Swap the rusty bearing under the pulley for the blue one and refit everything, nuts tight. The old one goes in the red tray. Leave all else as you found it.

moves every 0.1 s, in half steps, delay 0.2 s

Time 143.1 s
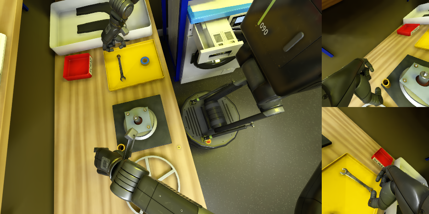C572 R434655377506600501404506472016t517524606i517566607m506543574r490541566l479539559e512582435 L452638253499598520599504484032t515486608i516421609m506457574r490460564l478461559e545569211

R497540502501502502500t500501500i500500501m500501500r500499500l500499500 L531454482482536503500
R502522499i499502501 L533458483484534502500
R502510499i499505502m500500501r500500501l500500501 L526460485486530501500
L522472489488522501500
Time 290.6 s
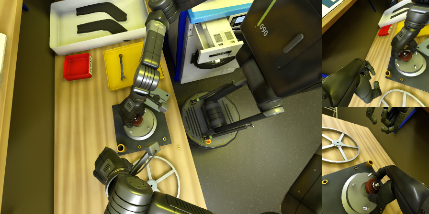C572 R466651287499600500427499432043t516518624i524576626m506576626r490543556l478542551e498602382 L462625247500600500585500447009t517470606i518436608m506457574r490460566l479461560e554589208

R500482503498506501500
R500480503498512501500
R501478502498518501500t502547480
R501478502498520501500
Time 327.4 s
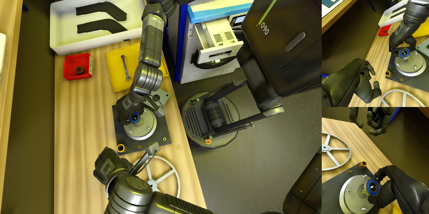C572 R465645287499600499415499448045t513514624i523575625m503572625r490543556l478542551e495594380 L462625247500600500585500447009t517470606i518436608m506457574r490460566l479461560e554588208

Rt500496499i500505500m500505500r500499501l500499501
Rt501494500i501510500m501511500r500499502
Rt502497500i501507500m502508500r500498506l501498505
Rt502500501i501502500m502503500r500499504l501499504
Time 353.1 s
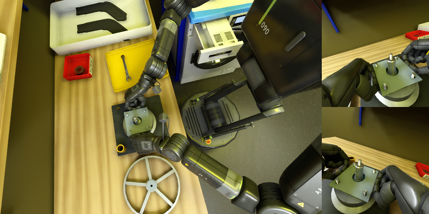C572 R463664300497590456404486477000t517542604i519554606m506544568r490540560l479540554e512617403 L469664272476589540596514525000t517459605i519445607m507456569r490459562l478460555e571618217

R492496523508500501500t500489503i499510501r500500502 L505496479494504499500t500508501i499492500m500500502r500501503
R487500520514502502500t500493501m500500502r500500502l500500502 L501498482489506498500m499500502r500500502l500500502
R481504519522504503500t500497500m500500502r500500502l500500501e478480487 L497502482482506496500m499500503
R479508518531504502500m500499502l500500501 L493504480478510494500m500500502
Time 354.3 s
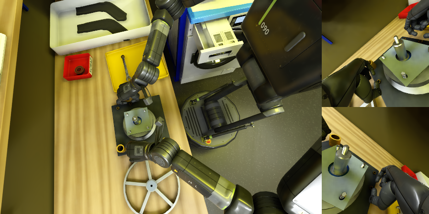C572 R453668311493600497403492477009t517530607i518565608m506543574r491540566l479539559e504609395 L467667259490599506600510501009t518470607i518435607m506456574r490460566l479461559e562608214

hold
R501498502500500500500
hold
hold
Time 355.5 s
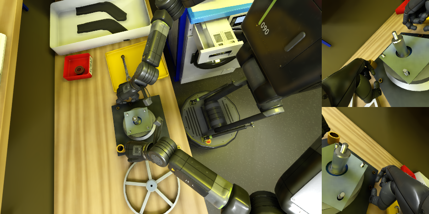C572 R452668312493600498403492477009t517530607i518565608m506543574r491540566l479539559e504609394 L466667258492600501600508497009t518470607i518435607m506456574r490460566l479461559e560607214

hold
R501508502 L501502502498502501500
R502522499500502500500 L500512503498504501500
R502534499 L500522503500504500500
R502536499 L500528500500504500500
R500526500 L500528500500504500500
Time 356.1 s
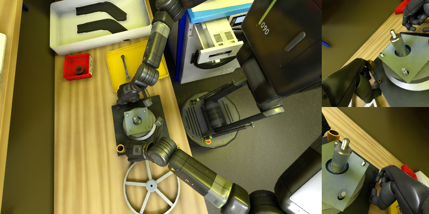C572 R452671312493600498403493478009t517530607i518565608m506543574r491540566l479539559e504610393 L466669258492600500600508496009t518470607i518435607m506456574r490460566l479461559e560607215

R503512500 L501524502
L501514502
hold
Rt501499501
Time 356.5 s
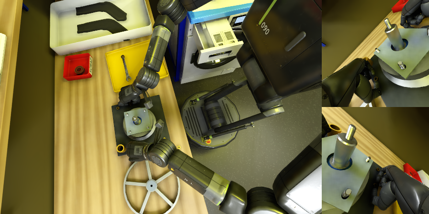C572 R452675312493600498403492478009t517530606i518565608m506543574r491540566l479539559e506612392 L466674258492600501599508494009t518470607i518435607m506456574r490460566l479461559e560609216

hold
Lt500501500
Rt501502501i500497500 Lt500497500i500503500
Rt500504501i500495500 L501500502t500495500i500505500
Ri500495500
Ri501495500 Li501505500
Rt501503500i501495500 Li501505500
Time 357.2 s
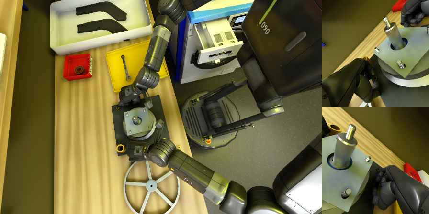C572 R453675312493600498403493478007t517531606i518562608m506543574r491540566l479539559e506612392 L466675258492600501599508494006t518468606i518438608m506456574r490460566l479461559e560610216

Rt501503500i500495500 Lt500503500i500501500
Rt501500499i500499499 Lt500500499i500501499m500500499r500500499l500500499
Rt501502499i500498498m500500499r499501498l500500499 Lt500497498i500503498m500500497r500500497l501500497
Rt501504498i501497497m500500497r500500497l500500497
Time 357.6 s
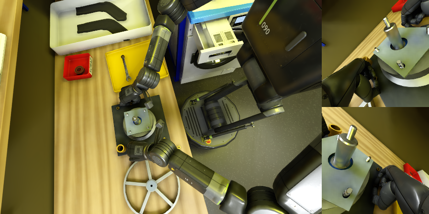C572 R453675312493600498403493478003t516532606i519557609m506543574r491540566l479539559e506612392 L466675258492600501599508494003t518467606i519442608m506456574r490460566l479461559e560610217

Rr500500497l501500497 Lt501496499i501504499m500500497r500500497l501499497
Rt501504499i501495498m500500497r500500497 Lm500500497r500500497
Rm500500497r500500497l501501498 Li501505498m500500497r500500497l500500498
Rm500500497r500500497l500500498 Lm500500497r500500497l500500498
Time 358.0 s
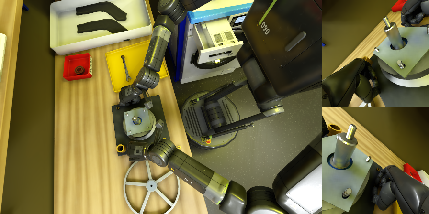C572 R453675312493600498403493478002t517533606i519558608m506543572r490540564l479539557e506612392 L466675258492600501599508494002t518466606i518442607m507456571r490460563l479461557e560610217

Rm500500497r500500497l500500498
R501494502500502500500m500500497r500500497l500500498e494492499 L501490502500502500500t500496498m500500497r500499497l500499498
R501478502 L501476502500504500500
R500454500500504500500t500503498m500500497r500501498l500501498 L500454500500510500500m500500497l500499498e496468481
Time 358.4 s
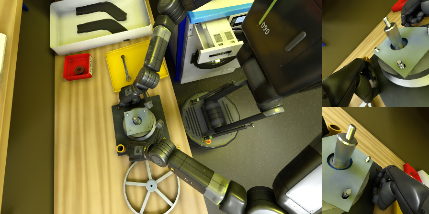C572 R452675312493600498403492478002t517534606i519558608m507543568r490540560l479540554e506612392 L466675258492600501599508494002t518466606i519442608m507456567r490460559l479460554e560610217

R501430502500506500500 L500434500500514500500m500499498r499499499e494456475
R503420500500506503500 L501422502500516500500
R509426498500506500500m500501499r499501499l500501499 L501424504500518500500
R520440490500508500500 L497436510500520500500r500499499l500499500
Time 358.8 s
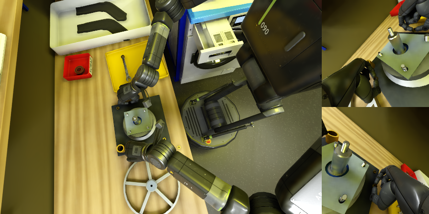C572 R452668311493600498402493481002t518534606i519557608m507543564r491541557l479541552e504609393 L465667258492600501599508488002t518466606i519442608m507456563r490459557l478459551e559604213

R533456481500510500500 L491454519500522500500
R547472470500512500500i501494497m500501499r500502499 L486472528500524500500
R555488467500512500500 L481486534500526500500
R557496466500510500500e503512460 L480494540500526500500
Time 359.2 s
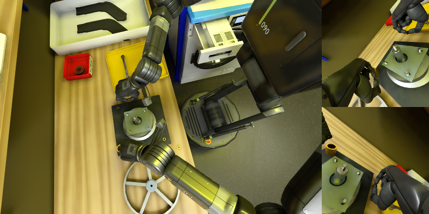C572 R455656310492600499401492485002t518534606i519557608m507544563r490541557l478542551e502606392 L465656259492600502597508476002t518466606i519442608m507455563r490458556l478458551e557597210

R549500472500508500500 L479498543500528500500
R539500479500508500500 L483498537501524502500
R533500483502506499500 L486498528501518502500
R528504484502504499500 L489498523500514500500
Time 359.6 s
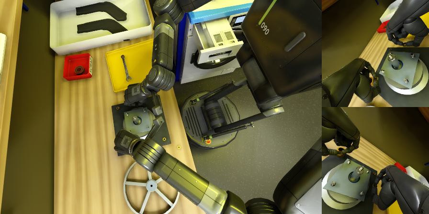C572 R466654303492600499401492493003t518534606i519557608m506545562r490543556l478542551e502608384 L461654267493600503590508457002t518466606i519442608m507455563r490458556l478458551e551596214

R523508488500504500500 L491498519500512500500
R517510493 L493502518500510500500
R509504498 L495508514500508500500
R503500500 L498508511500506500500
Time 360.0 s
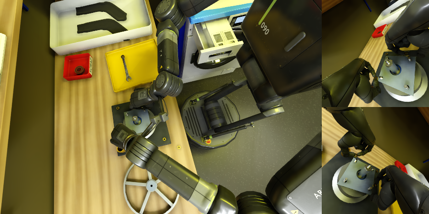C572 R472655299492600500400492497003t518534606i519557608m506545562r490543556l478542551e504611380 L458654272493600504585508447002t518466606i519442608m507455563r490458556l478458551e547596217

L500506507
hold
hold
L501500502
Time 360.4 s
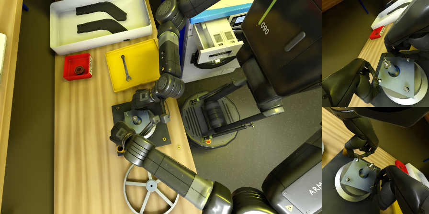C572 R472656299492600500400492497003t518534606i519557608m506545562r490543556l478542551e504611379 L457655273494600505582508444002t518466606i519442608m507455563r490458556l478458551e546597219

R500504500 L500506503
R500510500 L499514506
R500512500 L501518504e495502506
R501508502 L501514504
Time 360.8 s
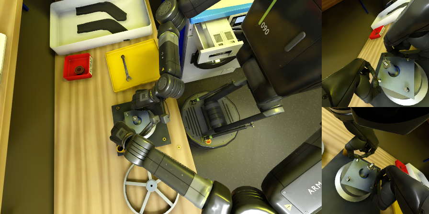C572 R472656299492600500400492497003t518534606i519557608m506545562r490543556l478542551e504611379 L457656274494600505582508444002t518466606i519442608m507455563r490458556l478458551e546597219

Rt499503498 L501508502
R503500500 L501502502
hold
hold
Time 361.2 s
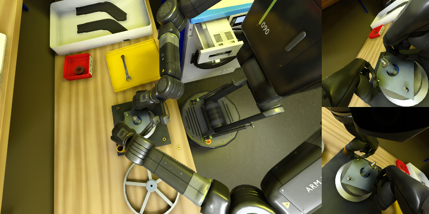C572 R472659298492600500400492497003t517534606i519557608m506545562r490543556l478542551e505612379 L457659274493600505582508444001t518465605i519443607m507455563r490458556l478458551e545597220

L501494502
R501498502 L501488502
L501486502
Lt501497500i501505497r500499500
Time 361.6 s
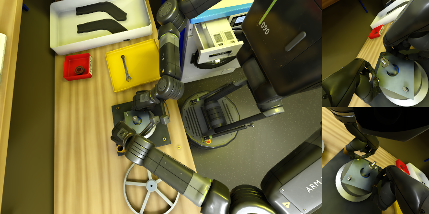C572 R472659298492600500400492497003t517534606i519557608m506545562r490543556l478542551e505612379 L457658274494600505582508444002t518465605i519443608m507455563r490458556l478458551e545597220

hold
L502496503
hold
hold
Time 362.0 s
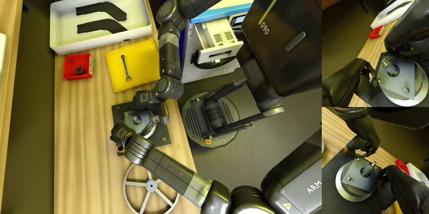C572 R472659298492600500400492497003t517534606i519557608m506545562r490543556l478542551e505612379 L457657274494600505582508444002t518466606i519443608m507455563r490457556l478458551e545597219

hold
L501492502501502502500
L503490500504502505500
L503492500504500509500
L506496501508498511500
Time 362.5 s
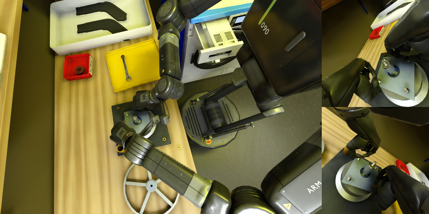C572 R472659298492600500400492497003t517534606i519557608m506545562r490543556l478542551e505612379 L456657274493600505582508443002t518466606i519443608m507455563r490457556l478458551e545597219

L504496499510498513500
L504498499510500513500
L503498500510500513500
L504500502510500513500
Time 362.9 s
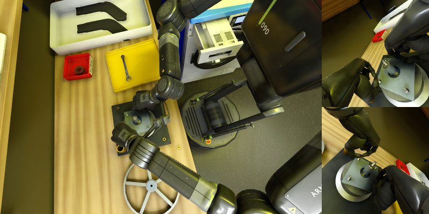C572 R472659298492600500400492497003t517534606i519557608m506545562r490543556l478542551e505612379 L457656274485598511581518445002t518466606i519443608m507455563r490457556l478458551e549598217

L504498502511500514500
L504498502510500513500
L503498500507500512500
L503498500506500511500
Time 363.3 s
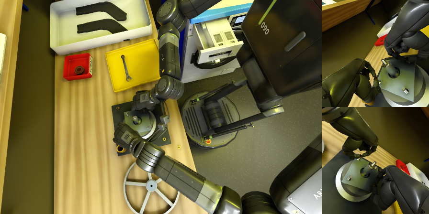C572 R472659298492600500400492497003t517534606i519557608m506545562r490543556l478542551e505612379 L457656274476595518579530446002t518466606i519443608m507455563r490457556l478458551e553601215

L503498500505500506500
hold
L502498503
hold
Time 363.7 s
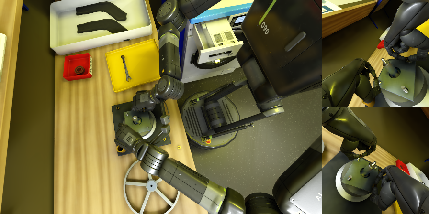C572 R472659298492600500400492497003t517534606i519557608m506545562r490543556l478542551e505612379 L457656274471593521577536447002t518466606i519443608m507455563r490457556l478458551e556603214

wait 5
L502496503
hold
hold
hold
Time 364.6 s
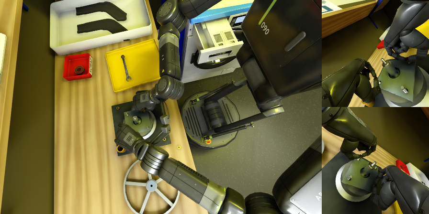C572 R472659298492600500400492497003t517534606i519557608m506545562r490543556l478542551e505612379 L457656274471593521577536447002t518466606i519443608m507455563r490457556l478458551e556603214

L500502503
L498506501
L500510503
L500508503
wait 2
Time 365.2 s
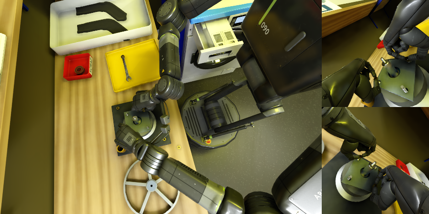C572 R472659298492600500400492497003t517534606i519557608m506545562r490543556l478542551e505612379 L456657274471593521577536447002t518466606i519443608m507455563r490457556l478458551e555603215

hold
R501504502 L501498502498500497500
R501510502t500502499i501493496 L501500502495500494500
L501500502494500492500
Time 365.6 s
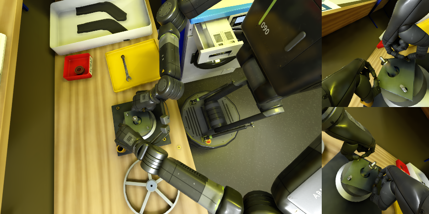C572 R472659298492600500400492497003t517534606i519557608m506545562r490543556l478542551e505612379 L456658274471593521577536447002t518466606i519443608m507455563r490457556l478458551e555604215

L501500502493500490500
L500502503492500489500
R502506503 L500502503490500490500
L500502503493500490500
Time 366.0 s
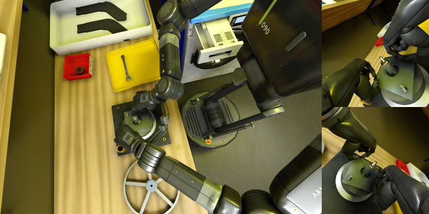C572 R472659298492600499400492497003t516534606i518558608m506545562r490543556l478542551e505613379 L457658274476595518579530446002t518466606i519443608m507455563r490457556l478458551e553602216

L501500502493500490500
L501500502493500490500
L501500502492500493500
L501500502495500494500
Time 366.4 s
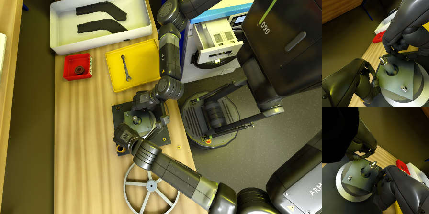C572 R472659298492600499400492497003t516534606i518558608m506545562r490543556l478542551e505613379 L457659274483598512581521445002t518466607i519443607m507455563r490457556l478458551e550601217

L501500502498500497500
hold
hold
R501498502500500500500
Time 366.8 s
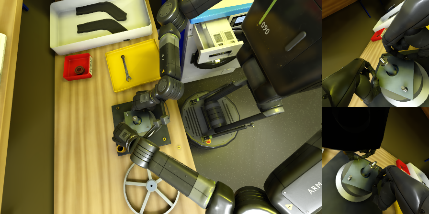C572 R472659298492600499400492497003t516534606i518558608m506545562r490543556l478542551e505613379 L457659274487599510581516444002t518467607i519443607m507455563r490457556l478458551e549600218

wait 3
Rt500501500i501496498 Lt500497498i500502499
Rt500501500i500499500 Lt500499500i500501500
Rt500499500i500501500 Lt500501500i500499500
Rt500498500i500502500 Lt500502500i500498500
Rt500497500i500503500 Lt500503500i500498500
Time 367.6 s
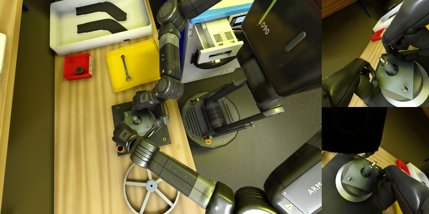C572 R472659298492600499400492497003t516534606i518558609m506545562r490543556l478542551e505613379 L457659274487599510581517444003t518467607i519443607m507455563r490457556l478458551e549600218

Rt500497500i499503500 Lt500503500i500497500
Ri499504499m500499505r500498504l500500503
Rt501500500m500498507r500499504l500499503 Li500497501m500501503r500502502l500501502
Rm500499508r500498507l501498506 Lt499499500i499498501m500501507r500502504l500501503
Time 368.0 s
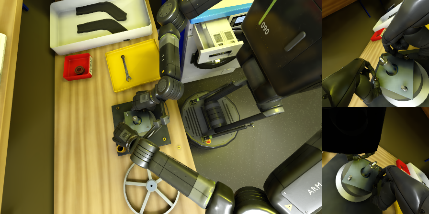C572 R472659298492600499400492497007t516531606i518561609m506545562r490543556l478542551e505613379 L457660274487599510581516444007t518470607i519441607m507455563r490457556l478458551e549600218

Rm500500506l500499503 Li499498501m500502507r500503504l501502505
Rm500500504r500500503l500500503 Lm500500506r500501505l500501503
Rr500500502l500500502 Lm500500504r500500504l500500503
Rm500500502r500500502 Lr500500504l500500502
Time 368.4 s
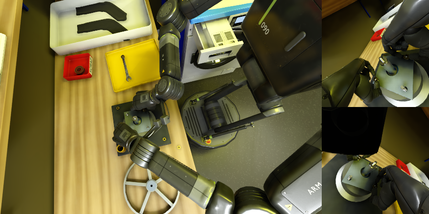C572 R472659298492600499400492497008t517531606i518564608m507543570r490541562l479540556e505613379 L457660274487599510581516444008t518470607i518438608m507456568r490459559l478459554e549600218

Lm500500502r500500502
R501500502500498500500r500500501l501500501 L501498502500502500500r500500502l501500501
R502504503500494500500 L501498502499506498500
R502504503500488500500l500499501 L501498502496512495500l500500501
